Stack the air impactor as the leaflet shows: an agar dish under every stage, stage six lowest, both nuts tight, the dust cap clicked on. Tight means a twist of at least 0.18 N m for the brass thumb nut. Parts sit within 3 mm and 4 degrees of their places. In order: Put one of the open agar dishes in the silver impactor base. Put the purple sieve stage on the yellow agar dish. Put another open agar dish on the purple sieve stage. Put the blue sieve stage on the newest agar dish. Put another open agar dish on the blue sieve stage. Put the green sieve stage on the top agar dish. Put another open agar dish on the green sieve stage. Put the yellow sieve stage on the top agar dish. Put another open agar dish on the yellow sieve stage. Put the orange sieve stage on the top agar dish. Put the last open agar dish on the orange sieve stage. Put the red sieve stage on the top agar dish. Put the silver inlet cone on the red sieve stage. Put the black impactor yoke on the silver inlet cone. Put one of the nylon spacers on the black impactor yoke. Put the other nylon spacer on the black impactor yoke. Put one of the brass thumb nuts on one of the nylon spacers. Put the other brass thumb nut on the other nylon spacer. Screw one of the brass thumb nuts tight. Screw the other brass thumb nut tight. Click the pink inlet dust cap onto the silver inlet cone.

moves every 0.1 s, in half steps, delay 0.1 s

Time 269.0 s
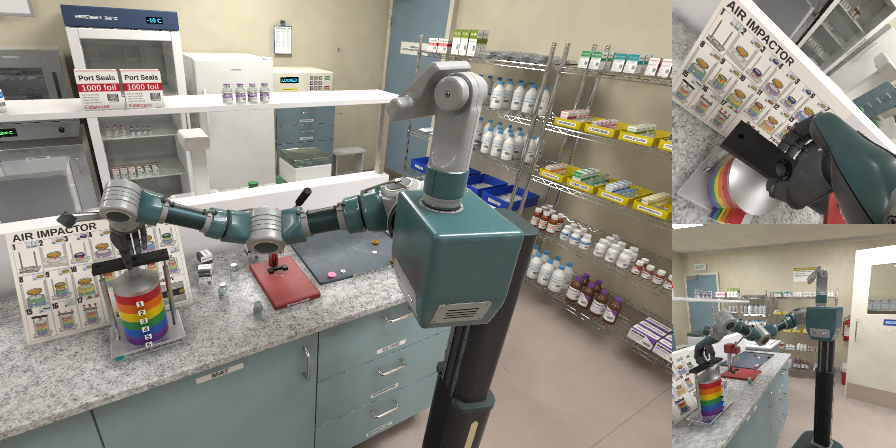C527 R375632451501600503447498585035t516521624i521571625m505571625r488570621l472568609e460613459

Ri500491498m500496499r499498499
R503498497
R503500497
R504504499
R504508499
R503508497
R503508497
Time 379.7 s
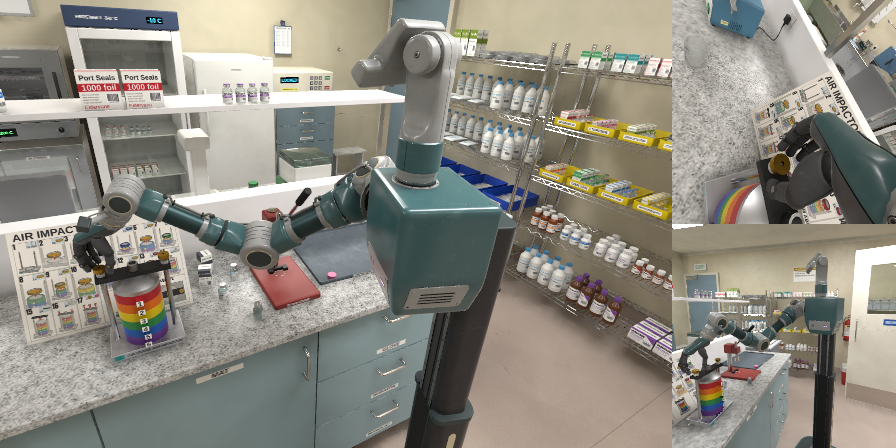C527 R361634443500600500401500515038t515520625i521573626m504574625r487574622l472576609e457623457

R503496497499462501500
hold
hold
hold
Rt500507500i500493500m500495500r500494500l500495500
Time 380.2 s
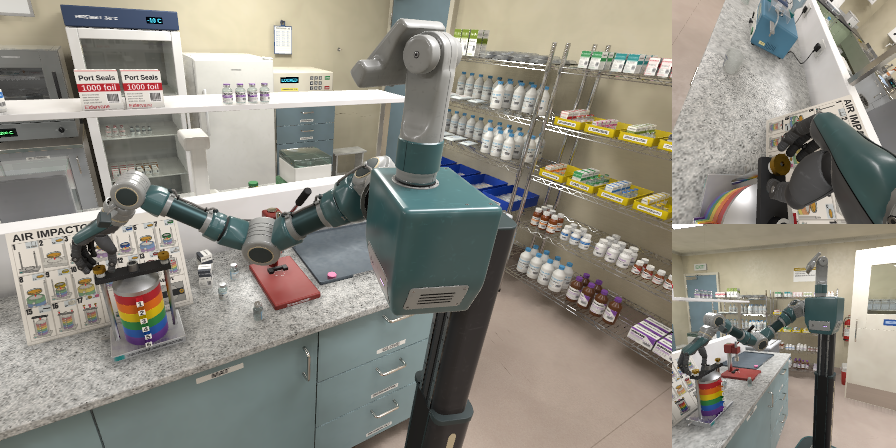C527 R361634443500600500400500493038t515520625i521573626m504574625r487574622l472576609e458622462

Rt500513500i500488500m500489500r500488500l500489500
Ri500488500m500488500r500488500l500489500
Rt500505500m500495500r500494500l500495500
Ri500496499m499500500r500495500l501494500
Rt502514496i500490497m500498499
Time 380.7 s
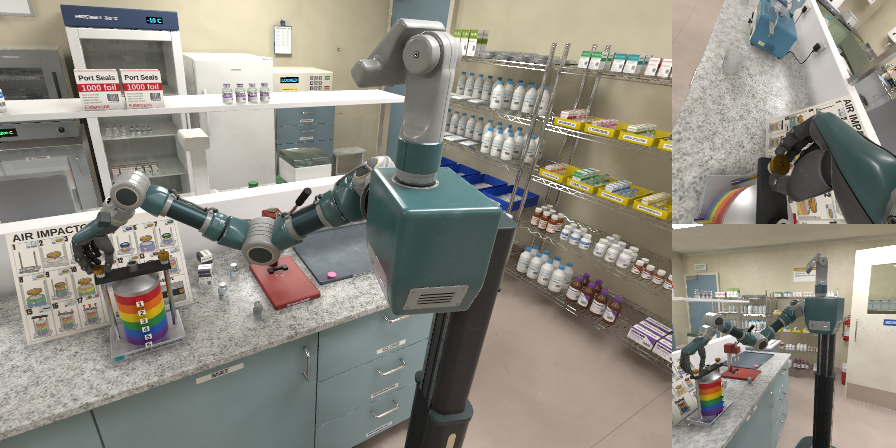C527 R361633443500600500400500493022t514528625i521565627m504565626r487561622l472565610e458622462

Rt503525491i499485495m500494498
Rt503529489i499482494m501493497
R503500497500504500500t502520493i499486495m500495498
R501500499500514500500t502517494m500496498
R501500499500522500500
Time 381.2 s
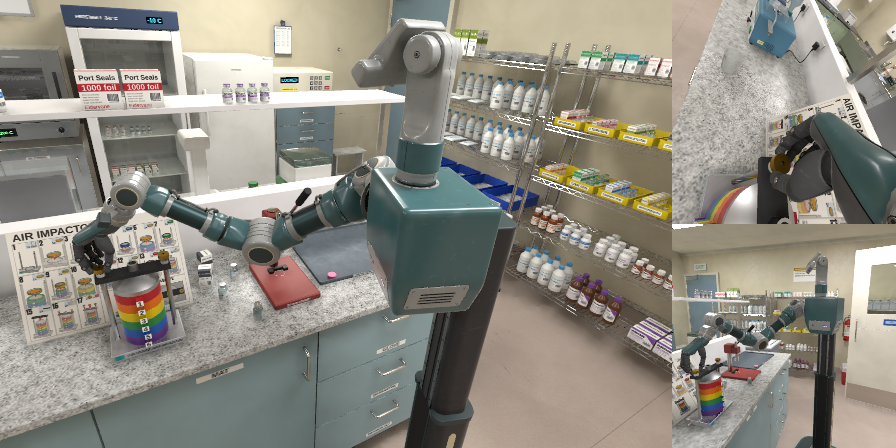C527 R361634443500600500400500495019t514531624i521565626m504564625r487559622l473561610e458622462

R503500497501524499500
R504498499501524499500t504521493i499486496
R503498500501524501500t506523492i499485495m501495498
R503498500501524501500t507525491i499484495m501493498
R503498500500524500500t508528489i498482494m501493497
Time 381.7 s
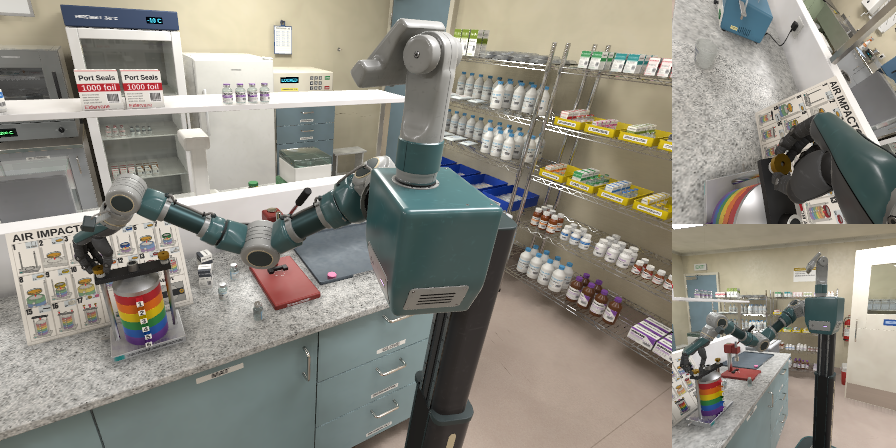C527 R361634442500600500401500517019t512531624i522564626m504564625r487559622l473561610e457623459

R503498500500520500500t509530488i498481493m500492497
R503498500501514499500t510529488
R503498500501510499500i498482494
R503498500500510500500t511527489i497483494
R503498500500510500500
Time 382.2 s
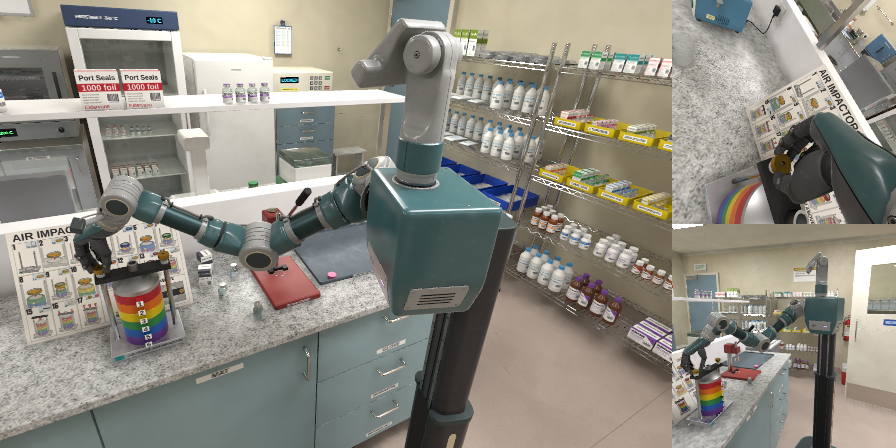C527 R361634442500600500405500531018t510531624i523564626m504565625r487559622l473561610e457623456

R504498499500498500500t512526490
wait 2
Rt513526490i499483494m500493497
hold
Rt510520493i499487496m500494498
Rt503507499i499495499m500498500
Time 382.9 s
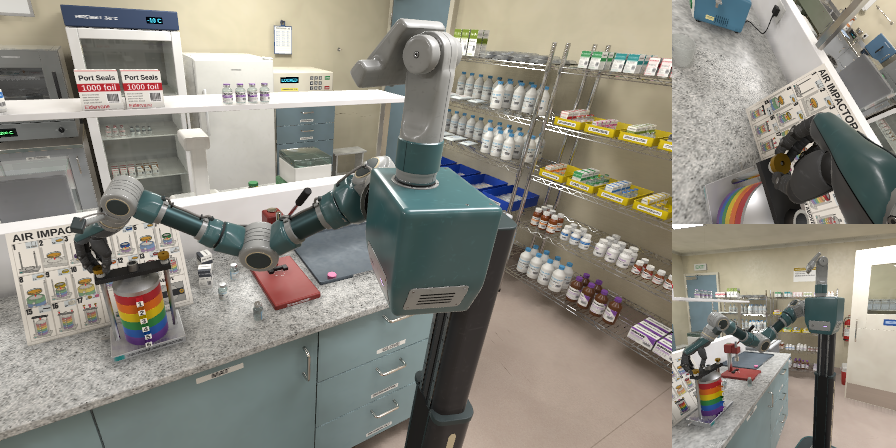C527 R361634443500600499405500530019t512531624i522565626m504564625r487559622l473561610e457623456

Rt499500500i499500500m500501500r500501500l500501500
Rt499499500i499501500m500502500r500502500l500502500
Rt500498500i499502500m500502500r500503500l500503500
Rt501498500i500502500m500503500r500503500l500503500
Rt501493500i500505499m500505500r500507500l500507500
Rt502491500i500508499m500508500r500509500l500513500
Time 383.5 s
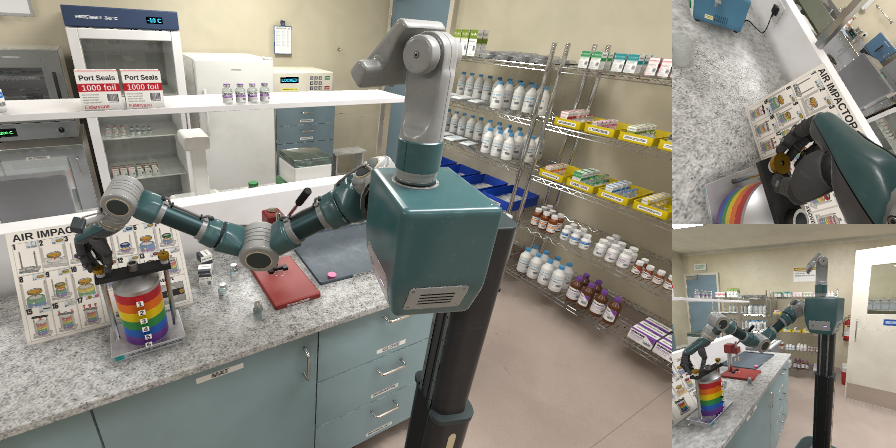C527 R362634443500600499405500531025t511528624i521568626m504568625r487562622l473564610e457623456

Rt503493500i500506499m500505500r500509500l500510500
Ri500502500r500508500l500507500
Rt502499500
hold
hold
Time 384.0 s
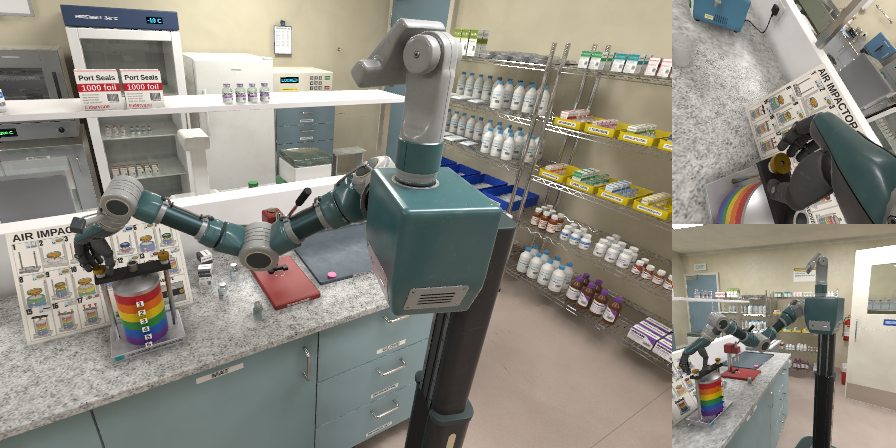C527 R362634443500600499405500531039t514520624i521573626m503574625r487574622l473576610e457623456

hold
R501486499
R504470499
R510450501500498500500
R517440505500494500500
R530452515501490501500
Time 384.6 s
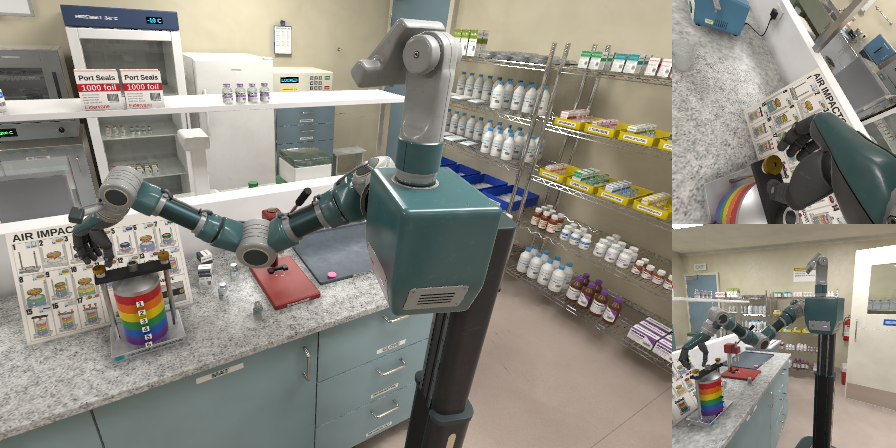C527 R362626443500600499404500530039t514520624i521573626m503574625r487574622l473576610e455621456

R548478525500484500500
R571498539500476500500
R587506548501470499500
R591510550501470499500
R584510543500472500500
